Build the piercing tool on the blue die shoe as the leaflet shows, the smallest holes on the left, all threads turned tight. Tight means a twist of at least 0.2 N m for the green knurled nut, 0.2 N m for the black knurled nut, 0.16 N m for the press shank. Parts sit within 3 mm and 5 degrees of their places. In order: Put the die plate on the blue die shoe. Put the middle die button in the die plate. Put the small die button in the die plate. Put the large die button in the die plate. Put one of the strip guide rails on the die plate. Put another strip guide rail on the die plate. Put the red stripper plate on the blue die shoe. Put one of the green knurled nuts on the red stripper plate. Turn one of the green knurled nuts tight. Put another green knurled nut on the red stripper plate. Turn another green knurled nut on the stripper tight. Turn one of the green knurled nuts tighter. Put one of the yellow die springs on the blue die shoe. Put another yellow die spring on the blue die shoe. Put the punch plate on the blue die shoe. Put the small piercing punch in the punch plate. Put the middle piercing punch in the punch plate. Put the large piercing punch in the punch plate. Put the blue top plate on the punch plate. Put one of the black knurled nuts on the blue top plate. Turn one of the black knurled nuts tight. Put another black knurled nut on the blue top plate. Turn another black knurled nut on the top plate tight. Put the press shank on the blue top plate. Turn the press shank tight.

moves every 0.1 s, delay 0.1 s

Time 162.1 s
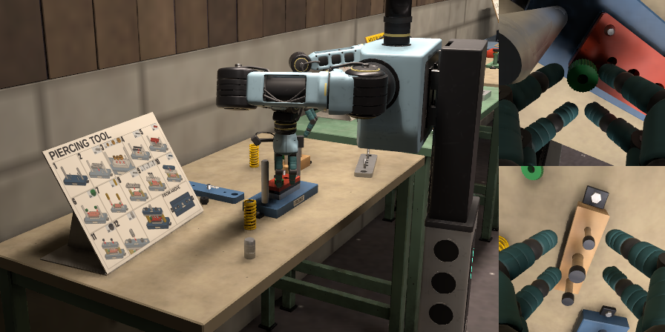C518 R539639774500600500597500474038t519473631i519527631m481527631r481473631e615574770 L522648678500600500491500600028t519521631i519477631m481489628r481511628e493572610

L496500508500429501500m500492502r500508502
L494500507500428500500m500493502r500506502
L493500506500428500500r500504501e501504503
L491499504500428501500m500497501r500503501e501503503
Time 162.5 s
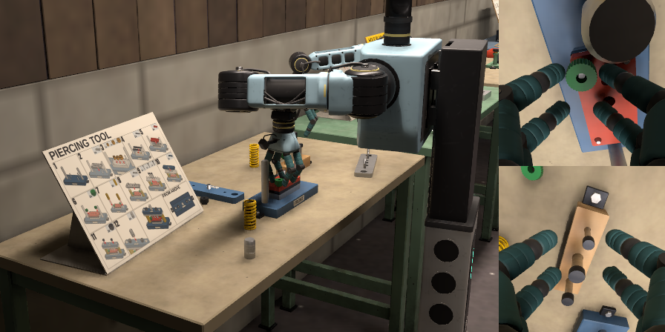C518 R539639774500600500597500474038t519473631i519527631m481527631r481473631e615574770 L521648681500600500430500571027t519521631i519479631m481481630r481518630e493574612

L491499502500432501500t500495500i500505500m500503501r500497501e500501500
L493500501500451501500t500493498i500510497m500509498r500490498
L497500500500476500500t500496500i500504500m500504500r500497500
L502499499500511500500t500495498i500509497m500507497r500493497
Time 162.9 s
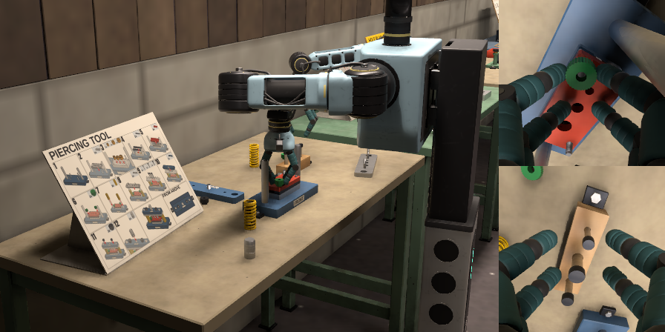C518 R539639774500600500597500474038t519473631i519527631m481527631r481473631e615574770 L518648682500600500400500505021t519518631i519481631m481483631r481517631e493575612

L507499498501540500500t500491496i500515494m500511495r500489495
L509499496501559500500m500510496
L510499494501567500500t500491497i500516495
L509499492500570500500i500515495
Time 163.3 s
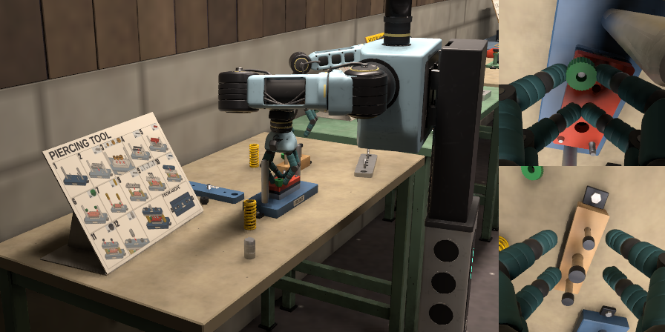C518 R539639774500600500597500474038t519473631i519527631m481527631r481473631e615574770 L520648682500600500408499540019t519517630i519482631m481493627r481506627e494575612

L508499491500571500500r500497499
L506500489500572500500
L504500488500572499500i500514495m500502500r500498500
L502499487500572499500t500492497i500513495m500501500r500499500e498493493
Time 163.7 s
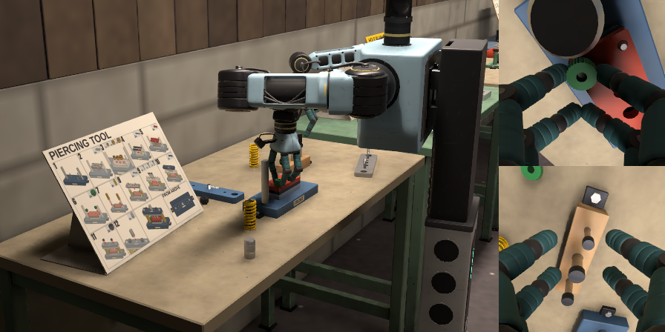C518 R539639774500600500597500474038t519473631i519527631m481527631r481473631e615574770 L522648679500600501464499593019t519517630i519482631m481493627r481506627e493574611

L500499488500568500500t500492498i500512496m500500501r500500501e498492492
L499499491500549500500t500493498i500511496m500499500r500501500
L499499494500528500500m500499500r500501500
Lt500494498i500509497m500498500r500502500
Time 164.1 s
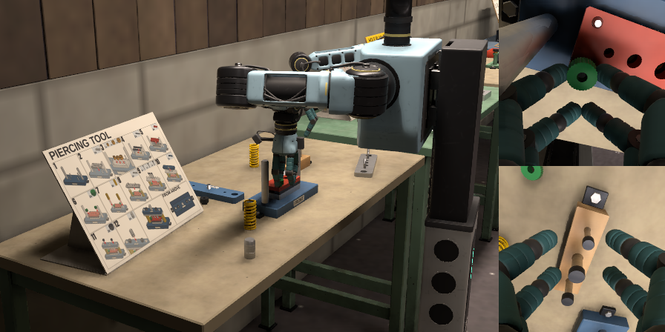C518 R539639774500600500597500474038t519473631i519527631m481527631r481473631e615574770 L523648676500600501531499595019t519518631i519482631m481492628r481507628e493571609

Li500508498m500498501r500502501
hold
Lt500493498i500510497m500501500r500499500
Lt500496499i500505498
Lt500500499i500500499m500500499r500500499
L501500500500488500500t500502500i500498500m500497500r500503500
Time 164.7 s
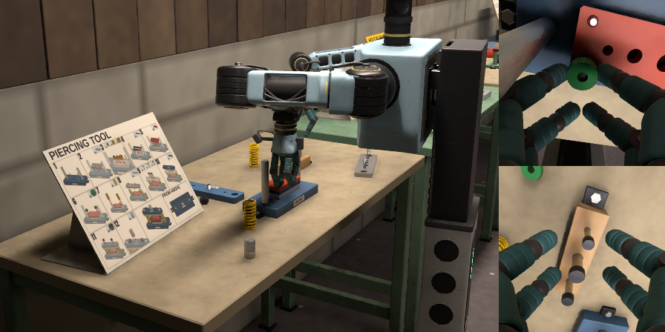C518 R539639774500600500597500474038t519473631i519527631m481527631r481473631e615574770 L522648676500600500536499593020t519518631i519482631m481491628r481508628e492571608

L501500504500467500500t500503500i500496500m500496500r500504500
L501500507500447501500i500497500
L501500509500435501500i500499500
L499499509500431501500m500495501r500505501
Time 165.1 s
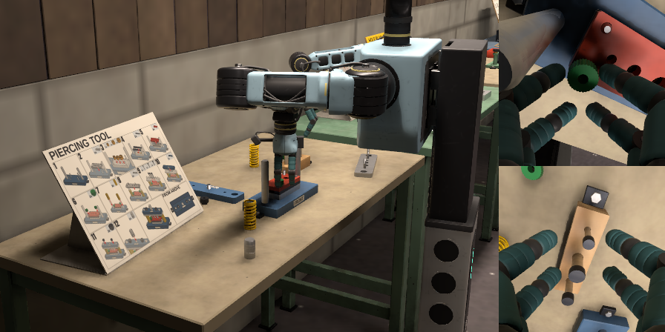C518 R539639774500600500597500474038t519473631i519527631m481527631r481473631e615574770 L522648677500600500500500600027t519522631i519479631m481488628r481512628e493572609

L497499509500429500500m500493502r500507502
L495499508500429500500i500499500m500493502r500507502
L493500507500428500500m500495502r500506502
L492500505500429501500e501502504
